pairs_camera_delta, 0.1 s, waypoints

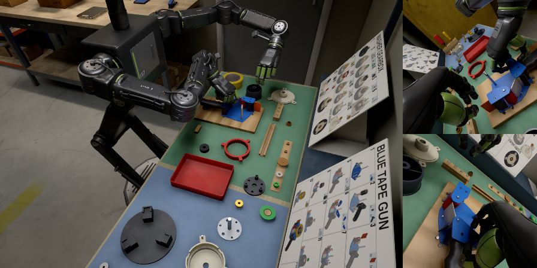R 114 -139 1174, 6 72 69, 87 30 -40, 16, tips 17 25 107, 17 68 108, 6 44 64, -10 42 57, -22 41 52. L 258 -226 1131, -6 85 52, 48 -44 76, 7, tips 14 -36 124, 24 -58 125, 6 -57 125, -10 -40 66, -21 -39 59. Base. Camera 799, -7 -71 -70

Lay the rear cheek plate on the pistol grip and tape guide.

R: position x=+0 y=-1 z=+0 rotation rx=+0.1 ry=+0.9 rz=-0.2 grip=-3 thumb thumb_x=+0 thumb_y=+1 thumb_z=+0 index index_x=+0 index_y=-1 index_z=+0 middle middle_x=+0 middle_y=+0 middle_z=+0 ring ring_x=+0 ring_y=+0 ring_z=+0 little little_x=+0 little_y=+0 little_z=+0 | L: position x=+0 y=+0 z=+0 grip=-1 thumb thumb_x=+0 thumb_y=+0 thumb_z=+0 index index_x=+0 index_y=+0 index_z=+0 middle middle_x=+0 middle_y=+0 middle_z=+0 little little_x=+0 little_y=+0 little_z=+0 | base forward=+0 left=+0 turn_left=+0.0
